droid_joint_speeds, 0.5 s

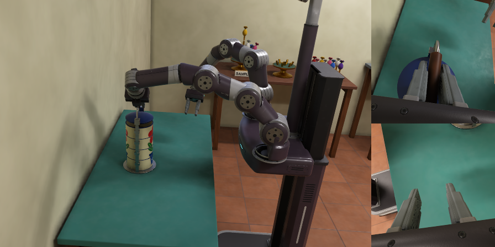R joints 46 17 53 71 -143 -71 -150, 374 -334 153, 14 67 -73, 99 -17 4, 42. L joints -7 44 15 45 -133 -75 -95, 597 -33 305, 2 -71 -70, -100 -2 0, 22. Torso joints 646. Base. Camera 366 1375 877, 2 -91 -42, -100 -4 5

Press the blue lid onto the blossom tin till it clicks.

[0.00, 0.00, 0.00, 0.00, 0.00, 0.00, 0.00, 0.55, 0.00, -0.01, 0.03, 0.02, 0.01, 0.03, -0.03, 1.00, 0.000, 0.000, 0.000, 0.000]
